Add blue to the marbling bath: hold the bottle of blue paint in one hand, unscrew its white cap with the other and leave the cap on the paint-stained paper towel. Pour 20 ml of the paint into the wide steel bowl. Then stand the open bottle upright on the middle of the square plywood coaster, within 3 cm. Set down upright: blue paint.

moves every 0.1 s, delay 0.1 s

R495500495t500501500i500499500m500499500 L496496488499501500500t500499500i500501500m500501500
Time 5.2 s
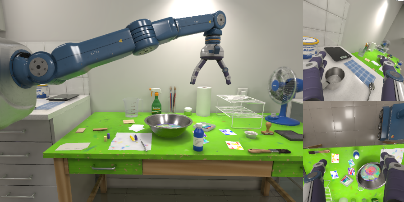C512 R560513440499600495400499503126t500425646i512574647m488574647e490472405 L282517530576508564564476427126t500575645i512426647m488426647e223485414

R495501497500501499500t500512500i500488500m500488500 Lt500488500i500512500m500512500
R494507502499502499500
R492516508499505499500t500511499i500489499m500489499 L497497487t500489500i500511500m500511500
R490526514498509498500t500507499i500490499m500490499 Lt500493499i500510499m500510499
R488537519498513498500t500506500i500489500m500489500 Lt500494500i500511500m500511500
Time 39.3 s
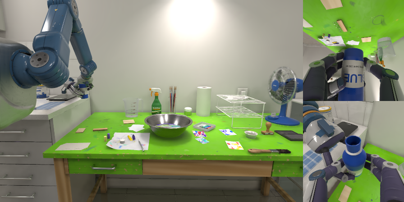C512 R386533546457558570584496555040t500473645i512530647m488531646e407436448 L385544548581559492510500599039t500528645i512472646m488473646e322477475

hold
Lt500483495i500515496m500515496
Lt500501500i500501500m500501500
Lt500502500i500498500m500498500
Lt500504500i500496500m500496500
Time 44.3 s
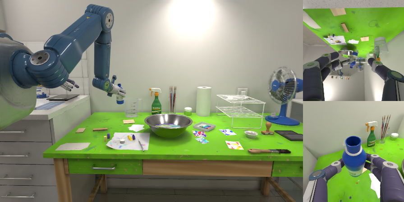C512 R448542541526538589594512468040t500473645i512530647m488530646e443445450 L369532549581559492510500599070t500544645i512457647m488457647e313468473

R550505487505521507500
R551505486505521507500
R551505485504521508500
R551506485504521508500
R551505484504521508500
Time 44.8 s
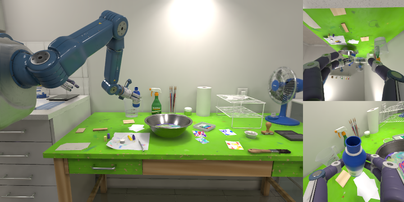C512 R475546534552538577573528437040t500473645i512530647m488530646e458453446 L369532549580559491510500599070t500544645i512457647m488457647e313468473

R551506483504521509500
R550506482504520510500
R550506481504520510500
R549505481504520509500
R546505481504519509500
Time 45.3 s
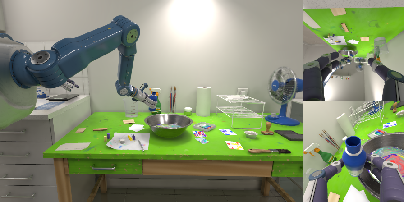C512 R502551526570544557539543419040t500473645i512530647m488530646e471460439 L369532549580559491510500599070t500544645i512457647m488457647e313468473

R540506484506516509500
R532505487509512508500
R521505491512508506500
R513505495514505505500
R505504499516502504500i500470489
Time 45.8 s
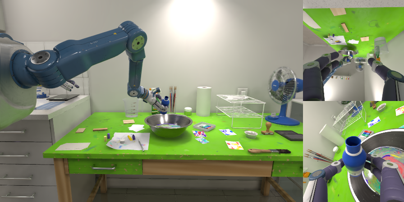C512 R518556521574547548513560421040t500473645i512530647m488530646e478467434 L369532549580559491510500599070t500544645i512457647m488457647e313468473

R501503501517500503500
R501503500515500502500
R501502499512500501500
R501500498508500501500
R501499497505500501500
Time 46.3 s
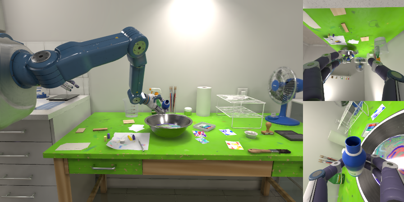C512 R518558524572536559509580440039t500473645i512530647m488530646e480472435 L369532549580559492510500599070t500544645i512457647m488457647e313468473

hold
R502497496
hold
hold
hold
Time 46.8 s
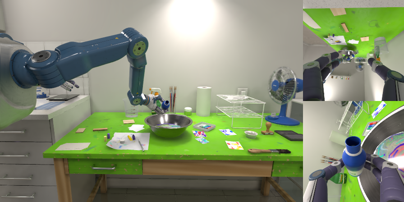C512 R518558524572535560508581443039t500473645i512530647m488530646e480473436 L369532549580559491510500599070t500544645i512457647m488457647e313468473

hold
R502497495
R502496494
hold
hold
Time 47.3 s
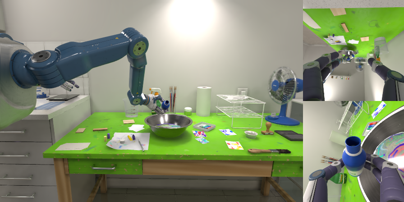C512 R518558524572535560508581443039t500473645i512530647m488530646e480473435 L369532549580559491510500599070t500544645i512457647m488457647e313468473

hold
R502498496502500500500
R502499497503500500500
R503501497505501500500
R502502498508501501500
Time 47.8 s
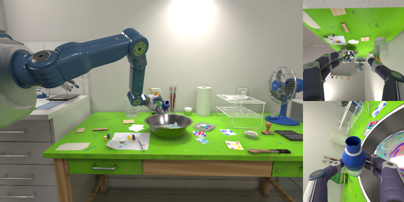C512 R518559524572533561508583445039t500473645i512530647m488530646e480473435 L369532549580559491510500599070t500544645i512457647m488457647e313468473

R501504499510500501500
R501505499511500502500
R502504499510500502500i500471490m500471491
R502503498509500501500
R501502497509500501500
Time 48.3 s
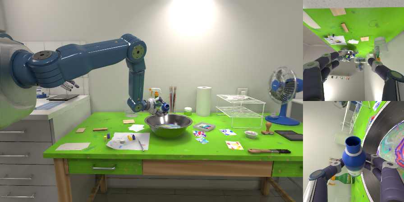C512 R518562526571524566505592462040t500473645i512530647m488530646e478477441 L369532549580559492510500599070t500544645i512457647m488457647e313468473

R501500497508500501500
R501499497506500501500
R501498497504500500500
R501498497503500500500
R502497497503500500500
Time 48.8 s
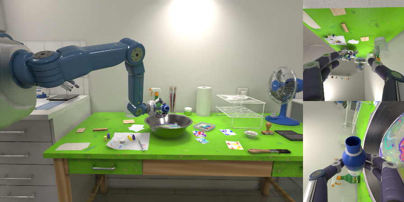C512 R518563526571517569504596473040t500473645i512530647m488530646e476480445 L369532549580559492510500599070t500544645i512457647m488457647e313468473

hold
hold
hold
hold
hold
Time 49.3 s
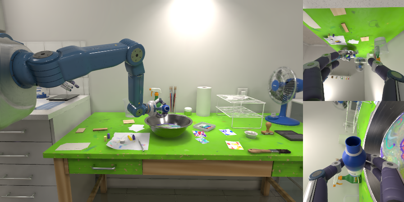C512 R518563526570515569503597475040t500473645i512530647m488531646e476481445 L369532549580559491510500599070t500544645i512457647m488457647e313468473

hold
hold
R501498497502501501500
R501498497504501501500
R501497497504500501500
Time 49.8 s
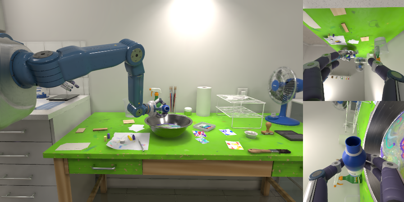C512 R518563527571515569502597477040t500473645i512530647m488530646e475481446 L369532549580559492510500599070t500544645i512457647m488457647e313468473

R501496497503500500500
R501496496502500500500
hold
hold
hold
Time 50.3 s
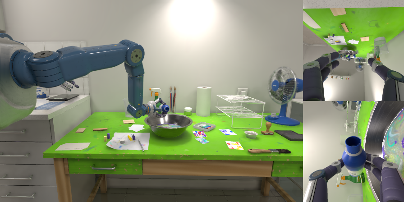C512 R518562527570512570501598481040t500473645i512530647m488531646e475481446 L369532549580559491510500599070t500544645i512457647m488457647e313468473

R502498497
hold
hold
hold
hold
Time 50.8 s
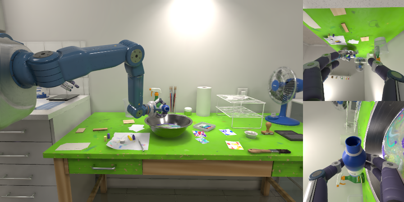C512 R518563527570512570501598481040t500473645i512530647m488531646e475481446 L369532549580559491510500599070t500544645i512457647m488457647e313468473

hold
hold
hold
R501497497502500500500
R502496497504500500500
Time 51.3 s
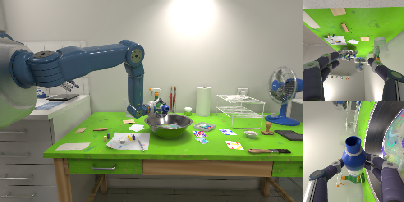C512 R518562527570512570501598482040t500473645i512530647m488531646e475481446 L369532549580559491510500599070t500544645i512457647m488457647e313468473

R502495497504500500500
R502495497503500500500
R501496496502500500500
R501497496
hold
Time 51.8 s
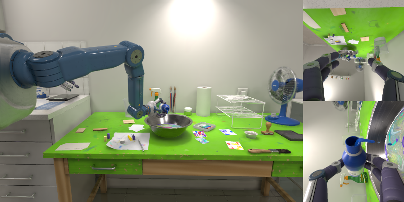C512 R518562527570509571501599487040t500473645i512530647m488531646e475482447 L369532549580559491510500599070t500544645i512457647m488457647e313468473

hold
hold
hold
hold
hold
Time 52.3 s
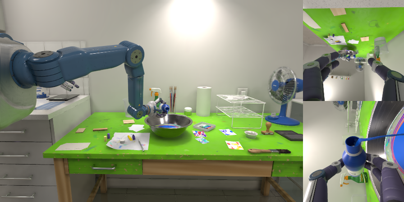C512 R518562527570509571501599487040t500473645i512530647m488530646e475482447 L369532549580559491510500599070t500544645i512457647m488457647e313468473

hold
hold
hold
hold
hold
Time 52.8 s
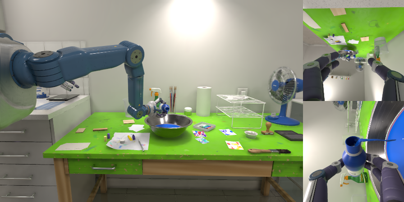C512 R518562527570509571501599487040t500473645i512530647m488530646e475482447 L369532549580559491510500599070t500544645i512457647m488457647e313468473

hold
R501497497501500500500
R501496497502501500500
R501496497503501500500
hold
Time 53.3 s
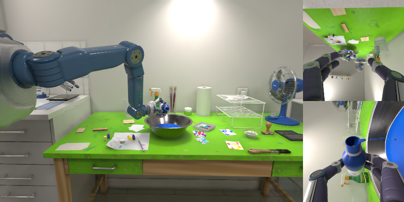C512 R518561527571507570500599489040t500473645i512530647m488530646e474482447 L369532549580559491510500599070t500544645i512457647m488457647e313468473

R501497497501500500500
hold
hold
hold
hold
